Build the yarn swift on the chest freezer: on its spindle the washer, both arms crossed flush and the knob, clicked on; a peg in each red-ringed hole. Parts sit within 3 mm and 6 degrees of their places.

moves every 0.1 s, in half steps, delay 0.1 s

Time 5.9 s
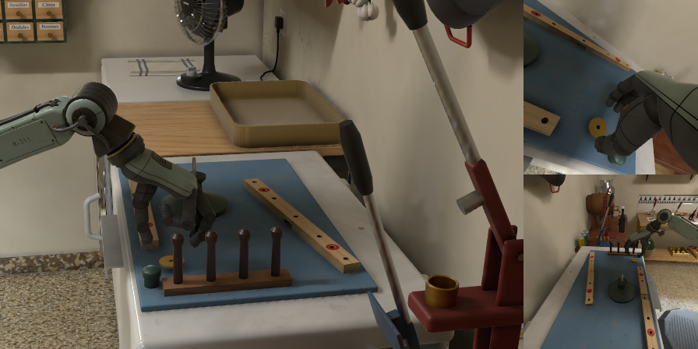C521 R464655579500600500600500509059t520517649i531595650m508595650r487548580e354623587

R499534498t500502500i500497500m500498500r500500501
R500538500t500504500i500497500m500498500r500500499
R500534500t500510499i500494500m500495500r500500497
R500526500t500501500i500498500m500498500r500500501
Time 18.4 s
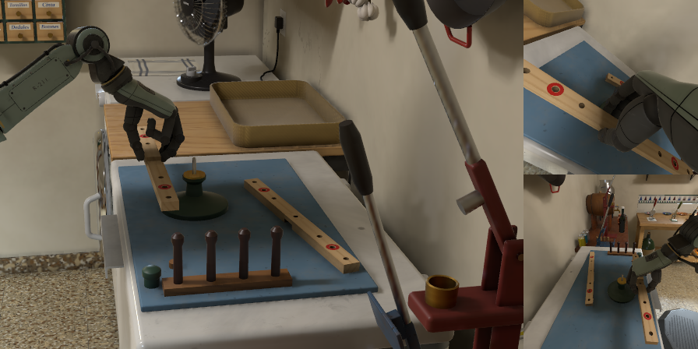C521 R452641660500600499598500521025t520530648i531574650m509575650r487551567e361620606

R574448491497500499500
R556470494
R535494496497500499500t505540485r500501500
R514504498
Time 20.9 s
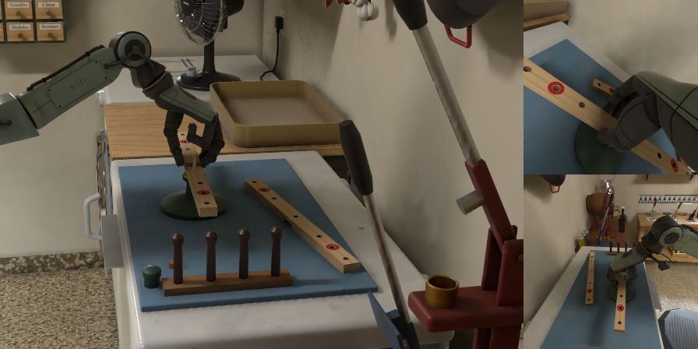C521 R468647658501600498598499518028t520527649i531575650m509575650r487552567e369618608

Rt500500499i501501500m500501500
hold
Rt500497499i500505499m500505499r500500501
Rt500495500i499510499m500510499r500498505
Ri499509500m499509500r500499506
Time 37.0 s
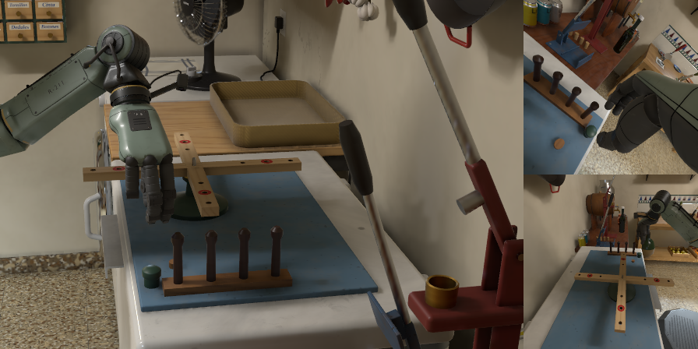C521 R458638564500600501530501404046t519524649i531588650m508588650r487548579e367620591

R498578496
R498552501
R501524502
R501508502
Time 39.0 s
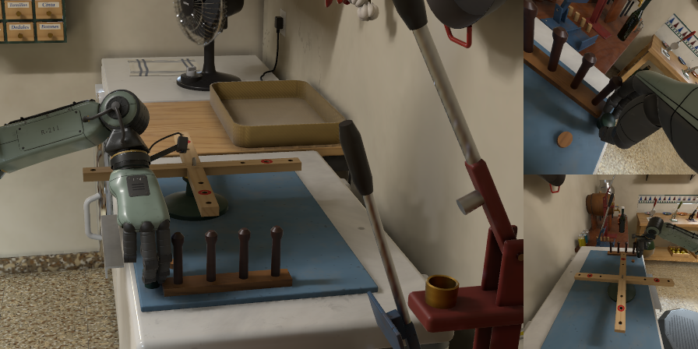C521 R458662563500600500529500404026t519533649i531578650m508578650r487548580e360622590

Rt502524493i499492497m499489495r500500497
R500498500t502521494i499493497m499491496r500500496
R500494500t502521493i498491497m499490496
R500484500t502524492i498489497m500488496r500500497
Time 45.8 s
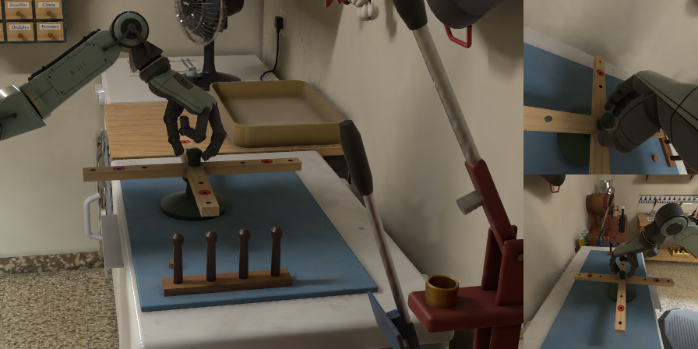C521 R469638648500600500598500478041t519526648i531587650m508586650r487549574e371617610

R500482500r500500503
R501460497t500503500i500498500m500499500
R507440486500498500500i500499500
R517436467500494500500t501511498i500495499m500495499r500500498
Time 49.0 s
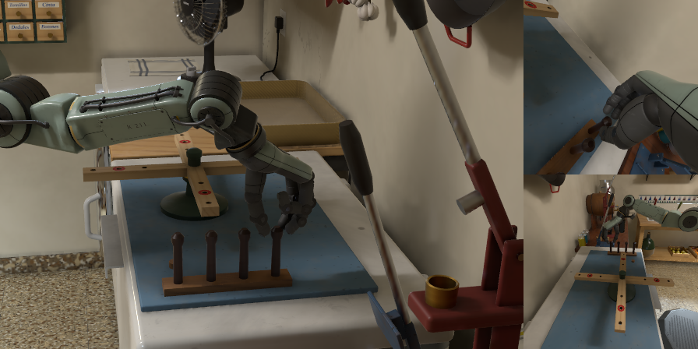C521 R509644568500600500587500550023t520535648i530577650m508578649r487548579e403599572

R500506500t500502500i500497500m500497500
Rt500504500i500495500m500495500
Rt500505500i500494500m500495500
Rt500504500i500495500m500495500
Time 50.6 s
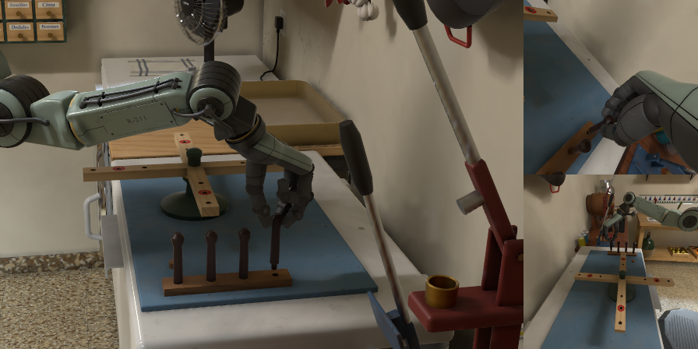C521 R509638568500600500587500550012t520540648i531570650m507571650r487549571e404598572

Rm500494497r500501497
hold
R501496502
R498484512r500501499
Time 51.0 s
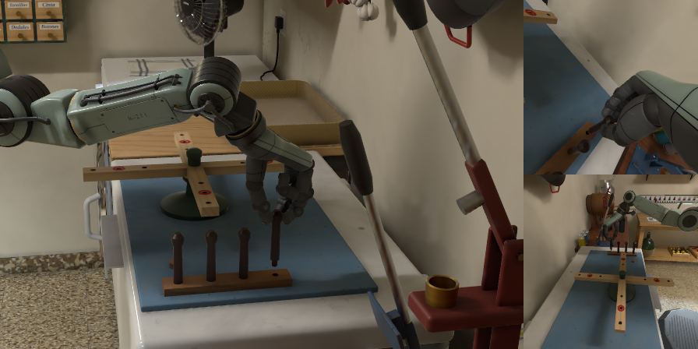C521 R509638568500600500587500550012t520540648i531570650m508571650r487550568e404598572

R496472528
R488470561
R481472592
R479476606
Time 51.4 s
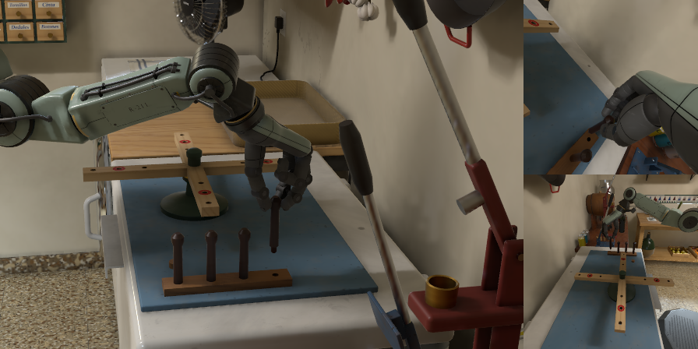C521 R507632578500600500587500550012t520540648i531570650m508571649r487551567e402601578

R479478608
R479480606
R477480607
R472480606
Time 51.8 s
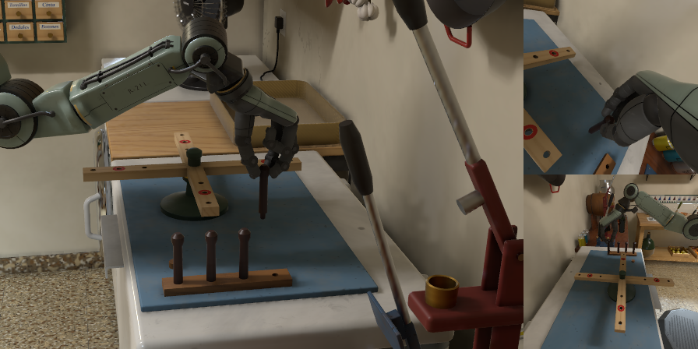C521 R502627602500600499587500550012t520540648i531570650m508571649r487551567e399604588

R470478605
R466478602
R464478601
R459478601
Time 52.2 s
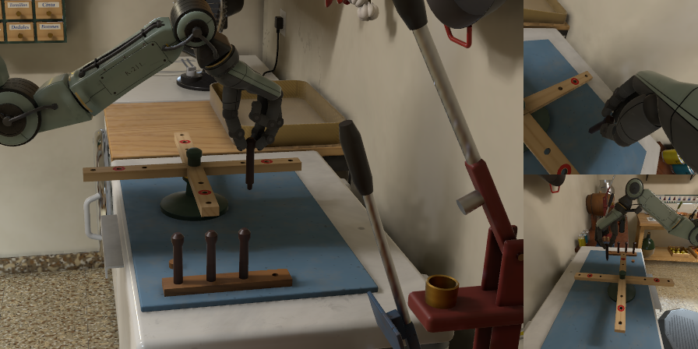C521 R495623625500600499587500550012t520540648i531570650m508571649r487551567e395606598

R457480600
R451480598
R449480597
R446480596
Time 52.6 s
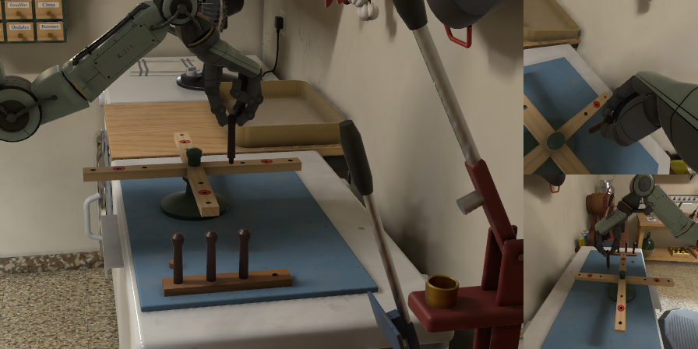C521 R485618647500600499587500550012t520540648i531570650m508571649r487551567e391607608

R444480594
R443480593
R442482591
R442488591
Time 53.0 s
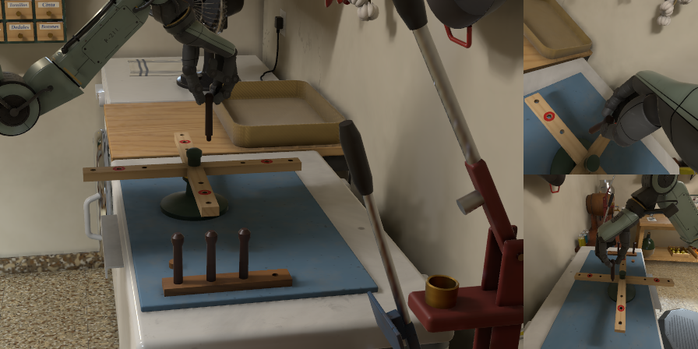C521 R472614668500600499587500550012t520540648i531570650m508571649r487551567e387607618

R444500586
R461516559
R480528530
R493522509
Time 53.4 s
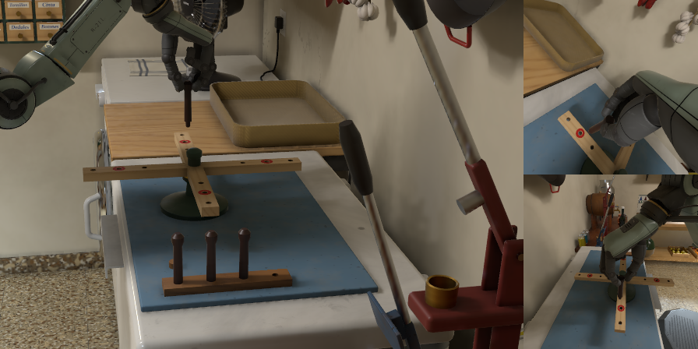C521 R462614683500600499587500550012t520540648i531570650m508571649r487551567e383608623

R500508500
hold
hold
R498504501
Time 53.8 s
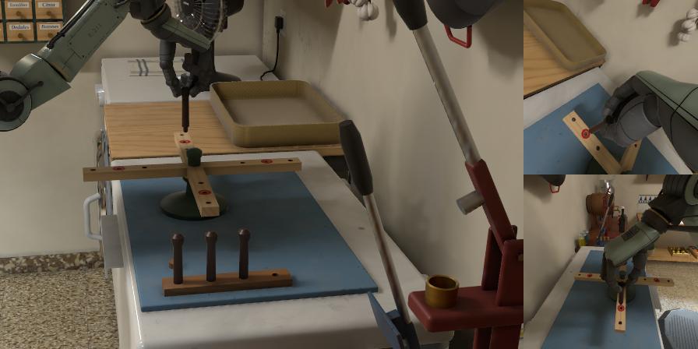C521 R461617685500600500587500550012t520540648i531570650m508571649r487551567e381609623

R498510501
R498516501
R500518500
R500518500
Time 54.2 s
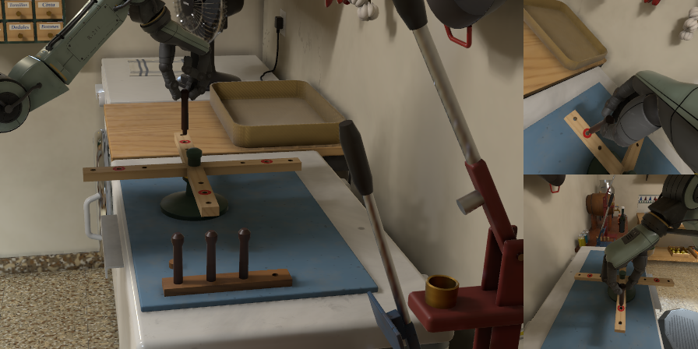C521 R461620685500600500587500550012t520540648i531570650m508571649r487551567e380610622

R500518500
R500514500t500512497
R500508500
hold
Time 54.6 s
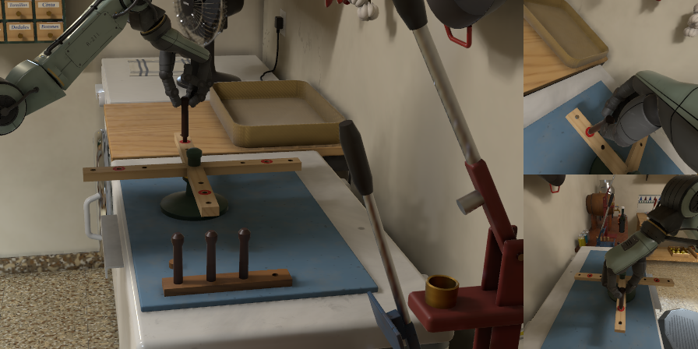C521 R461623685500600500587500550012t519540648i531570650m508571650r487551567e379610621

hold
R500500500
hold
Rt500509498i499496499m500496499
R499506498t500503499i500499499m500498499
R499510498t500499500i500501500m500501500
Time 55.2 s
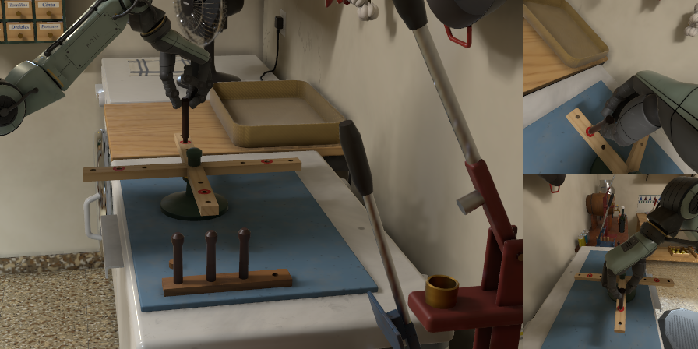C521 R461624685500600500587500550013t519540649i531571650m508572650r487551567e379611621

R500510500
R500506500
R500504500
Rt500498500i500502500m500502500
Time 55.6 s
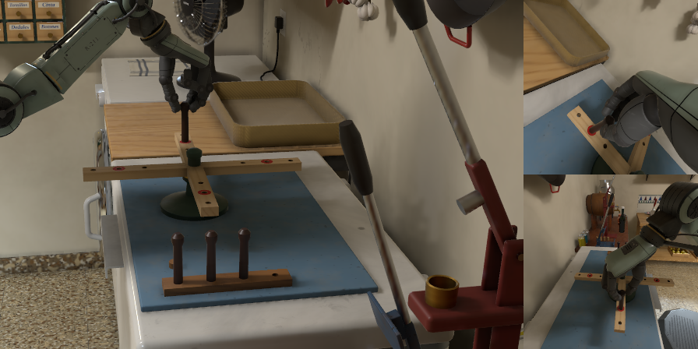C521 R461626685500600500587500550015t519538649i531572650m508573650r487551567e378611621

Rt500494500i500508500m500506500r500499502
Rt500493500i500509500m500508500r500498506
Rt501496500i500506500m500505500r500499506
Rt501499500i500501500r500499507
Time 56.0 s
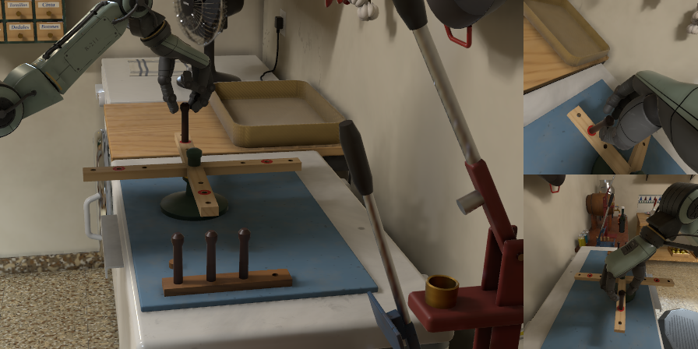C521 R461626685500600500587500550029t519532649i531580650m508580650r487550572e378611621

Rr500499506
R500496500t500499500i500501500m501501500r500499505
R500478500t500498500i500503500m501502500
R501458497r500500502
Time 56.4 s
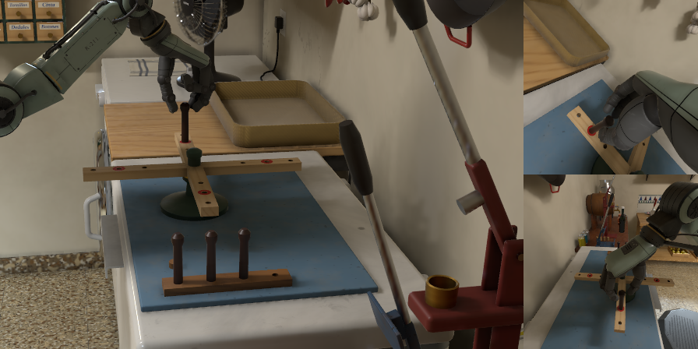C521 R461624685500600500587500550031t519531649i531581650m508581650r487549579e379611621

R504438483
R509432464t500499500
R518460434
R527498409
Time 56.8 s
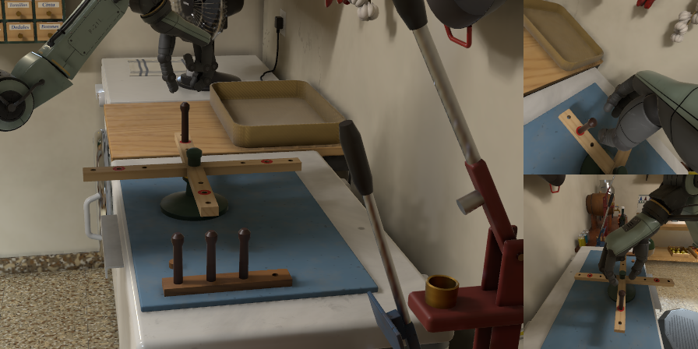C521 R463612677501600500587500550033t519530649i531583650m509582650r487549580e383608620

R529518397
R528520395
R529520397
R529520397
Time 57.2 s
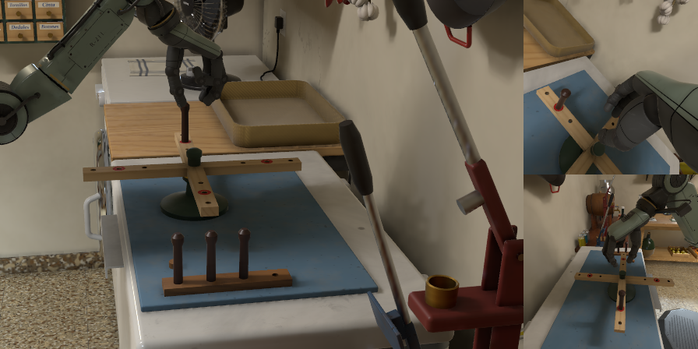C521 R470616654500600500587500550034t519530649i531583650m509582650r487549580e384612609

R529520397
R529520397500500500500
R529520397
R528520400
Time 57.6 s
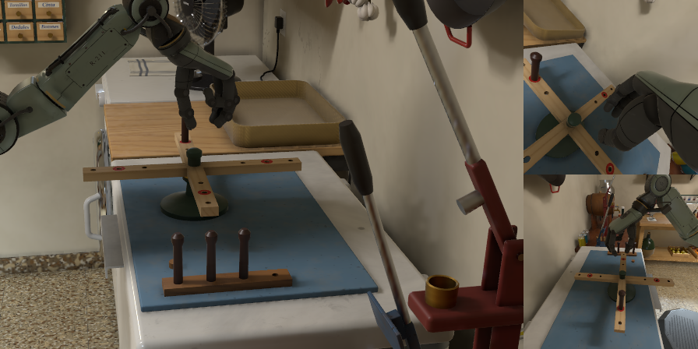C521 R476620634500600500587500550034t519530649i531583650m509582650r487549580e384613601

R528520400
R529520397
R529520397
R529520397
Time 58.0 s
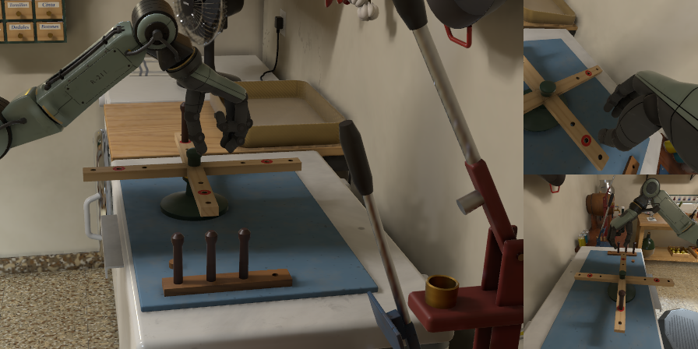C521 R482624611500600500586500550034t519530649i531583650m509582650r487549580e385613592

R530520399
R528520400
R527520398
R530518399
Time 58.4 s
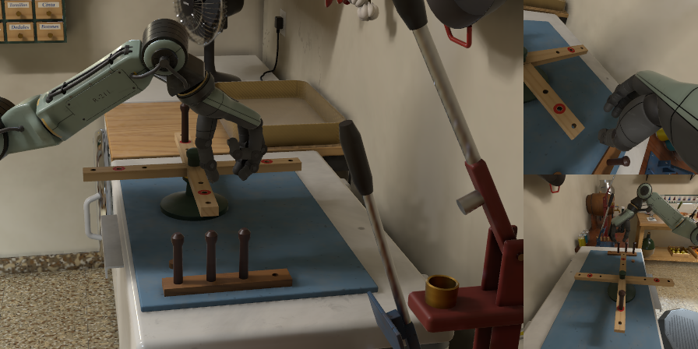C521 R489629586500600500586500550034t519530649i531583650m509582650r487549580e390609580

R528520400
R527522407
R517526437
R508528471
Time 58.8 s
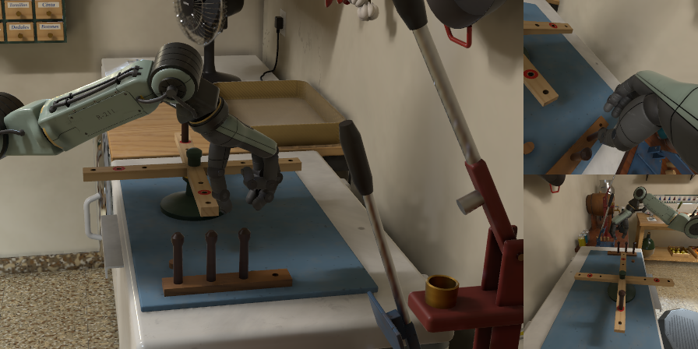C521 R495635566500600501587500550034t519530649i531583650m509582650r487549580e394605572

R501518493
R500506500
hold
hold
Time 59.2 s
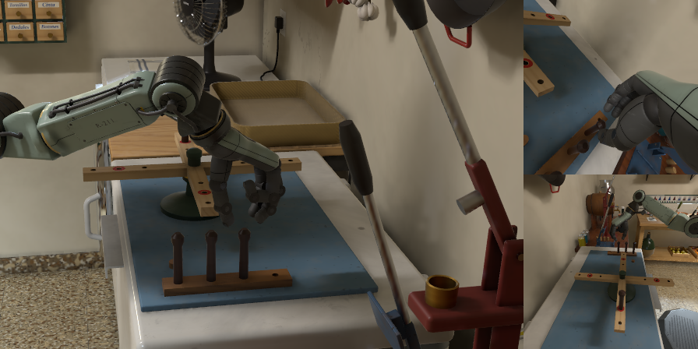C521 R495637565500600500587500550034t519530649i531583650m509582650r487549580e394606572

R501508502t500502500i500499500m500498500
R501518502t500504500i500496500m500496500
R501526502i500499500m500498500r500500499
R500528500t500501500m500499500r500499500
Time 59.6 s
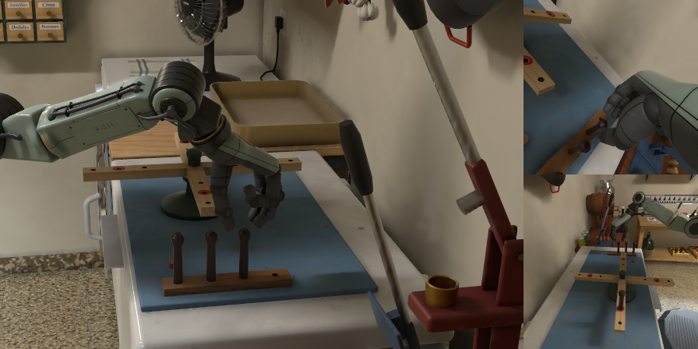C521 R495640566500600500587500550029t519532649i531580650m509580650r487549580e393606572

R500524500i500499500m500499500r500499500
R500518500t500504499i500497500m499497499r500500499
R498510501t500501500i500499500m500498500r500501500
R498506501t500504500i500497500m500496500
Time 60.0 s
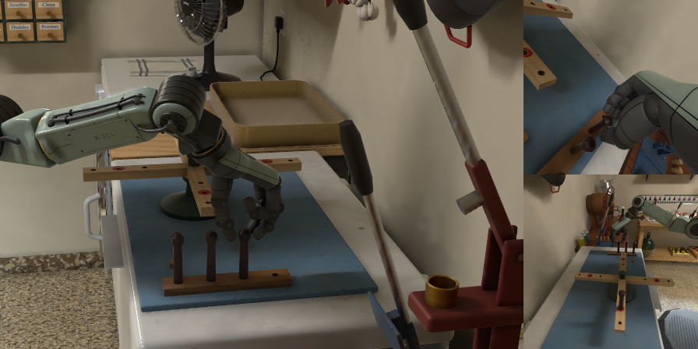C521 R496645566500600500587500550025t520535648i531579650m508578650r487548579e392607572

Ri500495500m500496500r500500501
Rt500504500m500495500
Rt500504500i500495500m500495500
Ri500495500m500495500
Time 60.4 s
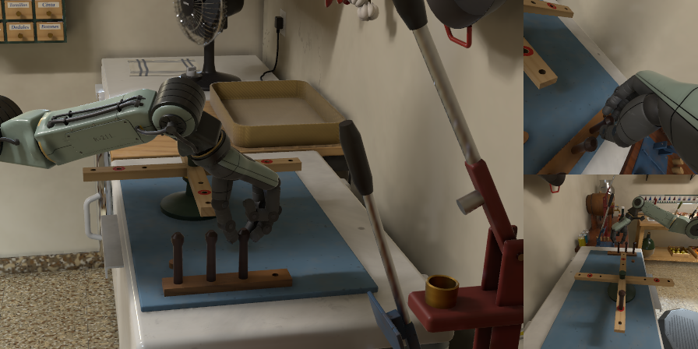C521 R495645566500600500587500550016t520538649i531574650m508573650r487548580e392607572

Rt500499500i500495500m500501500
Ri500495500m500501499
Rt500501500i500499500m500498500
R500500500t500507498i499499499m500495499r500500499
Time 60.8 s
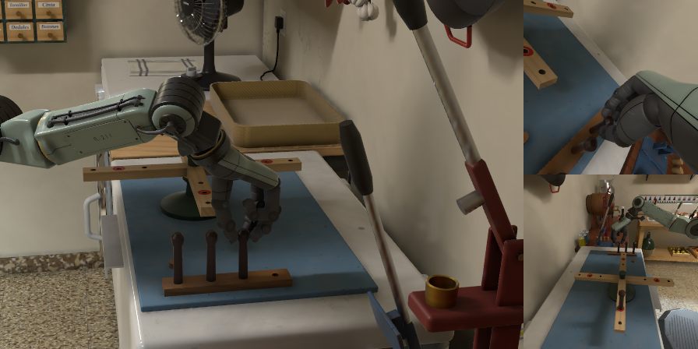C521 R495645566500600500587500550015t520536649i531569650m508573650r487548580e392607572

R500496500t501510498i499499499r500500496
R500484500t501510498i499497499m500495498
R500472500t500510498r500500496
R500468500i499496499r500500497
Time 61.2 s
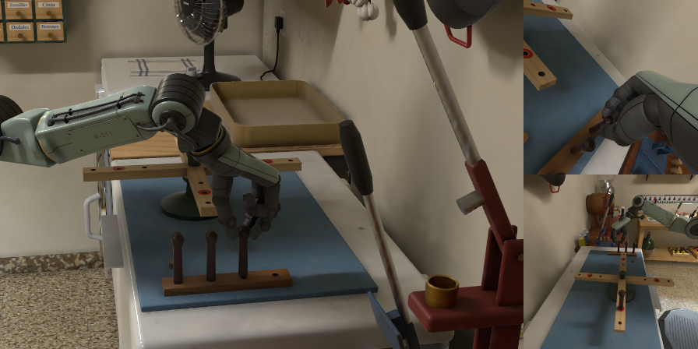C521 R495643566500600500587500550013t520539649i530570650m509572650r487548576e392607572

R500470500m499494497r500500497
R500480500t500510497r500500497
Rr500501497
Rr500501497
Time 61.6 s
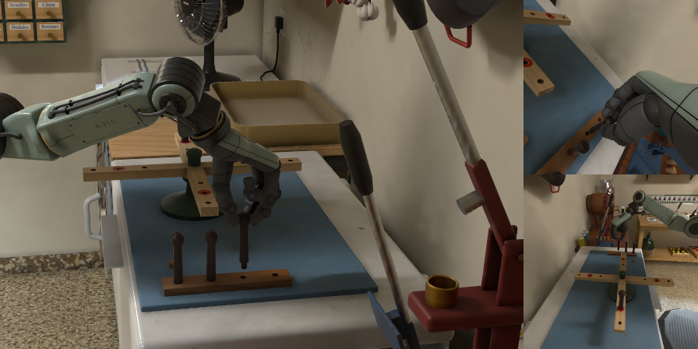C521 R495638566500600500587500550012t520539649i530569650m508571650r487549572e394606572

Ri500495498r500501497
R500496500t500511497r500501497
R497482503m500493497
R493462509r500502499
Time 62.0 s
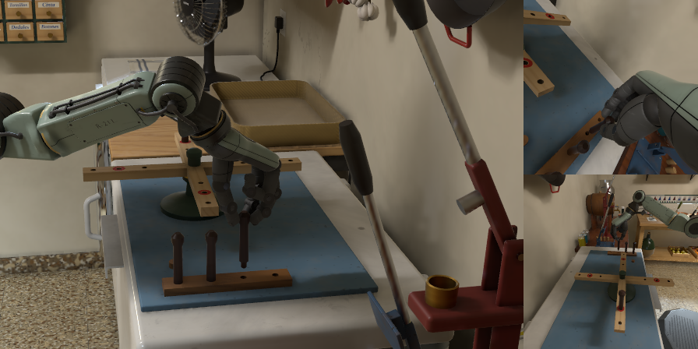C521 R495636566500600500587500550012t520539649i531568649m508571650r487550568e394606572

R477444529i499497499
R458436552
R444446568t501512497i499496499
R434460577
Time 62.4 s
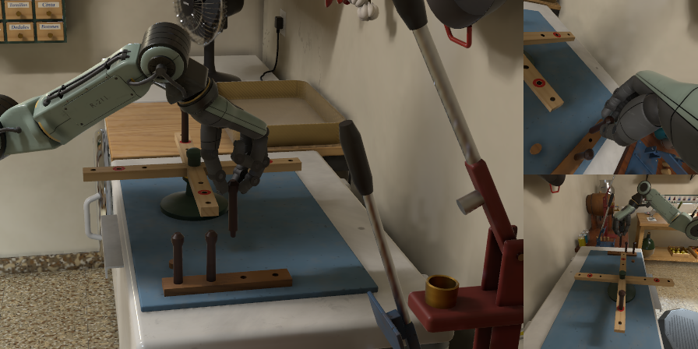C521 R487624576501600500587499550012t520539649i531569650m508571650r487552568e391608576

R432474582
R431484585t501512496m499492497
R429490585
R429494585
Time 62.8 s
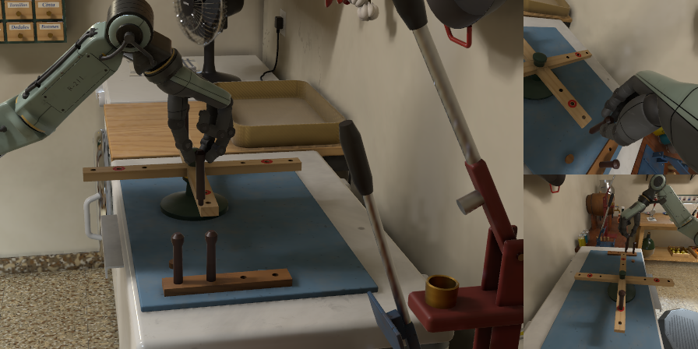C521 R472619594501600500587499550011t520540648i531569650m508571650r487552568e381615584

R429496585
R429496585
R428498583
R430498583
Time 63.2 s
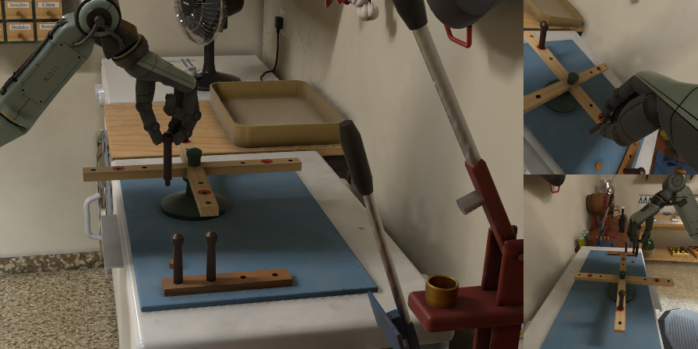C521 R456618613501600500587500550011t520540648i531569650m507571650r487552568e369619591

R431498585
R431496585
R432496582
R435496579t499511497
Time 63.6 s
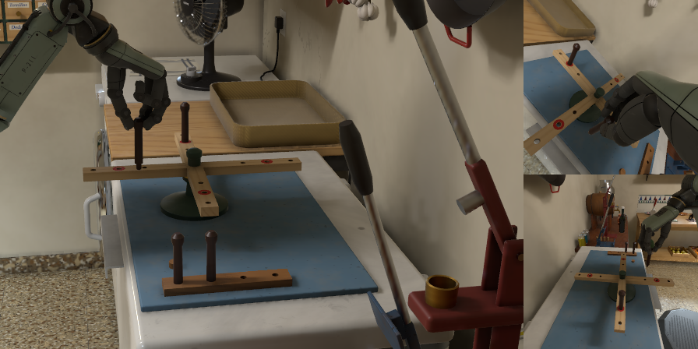C521 R440617631501600499587500550011t520540648i531569650m507571650r487552568e359622596

R449498560
R467498540
R484500519
hold
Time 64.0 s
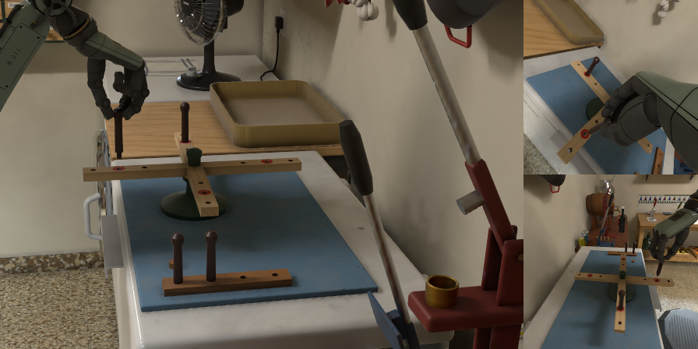C521 R432617641501600500587500550011t520540648i531569650m507571650r487552568e355622598

hold
hold
R500506500
R500512500
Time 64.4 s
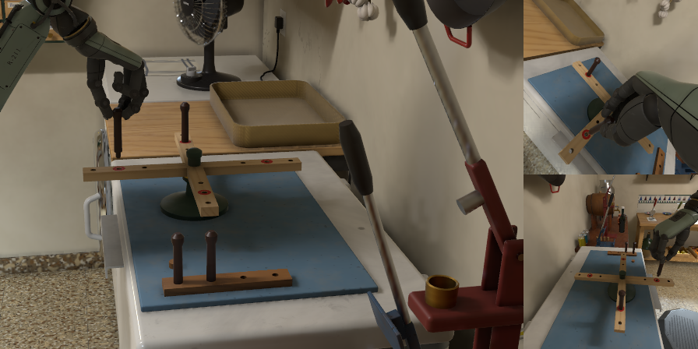C521 R432617641500600500587500550011t520540648i531569650m507571650r487552568e355622598

R502516499
R502520499
R500520500
R498516501
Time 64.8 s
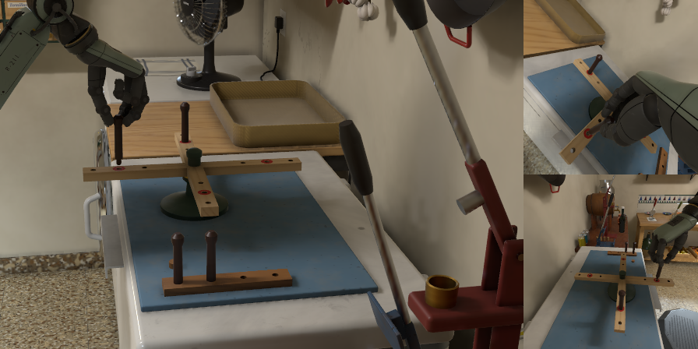C521 R432621641500600500587500550011t520540648i531569650m507571650r487552568e352623596

R500512500
R500508500
R500504500
hold
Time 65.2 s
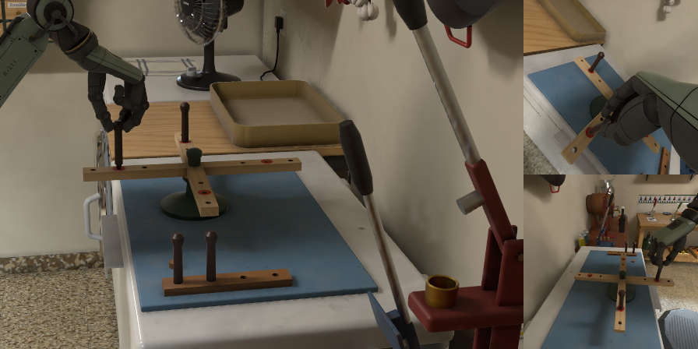C521 R432623641500600500587500550011t520540648i531569650m507571650r487552568e350623596

hold
R500506500t500508498i499497499m500493497
R500510500t500503499i500499499m500498499
R499510498t500499500i500501500m500501500
R499508498t500501500
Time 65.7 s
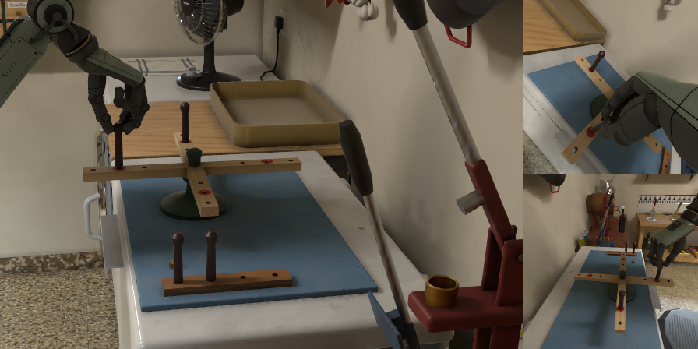C521 R432625641500600500587500550013t520539648i531569650m508572650r487552568e349623595

R500504500t500501500
Rt500500499i500501500
Rt500497500i500503500m500502500
Rt500493500i500508500m500507500r500499502
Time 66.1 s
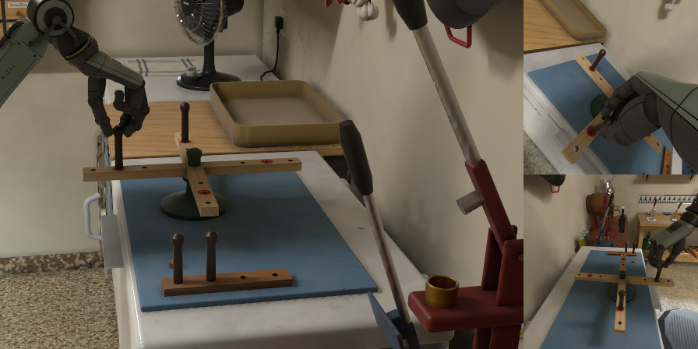C521 R432626641500600500587500550015t519538648i531571650m507573650r487552568e348624595

Rt500493500i500509500m500508499r500498506
Rt500496500m500505499r500499506
Rt500501500m501501500r500499507
R500496500t500500501i500502500m501501500r500499506
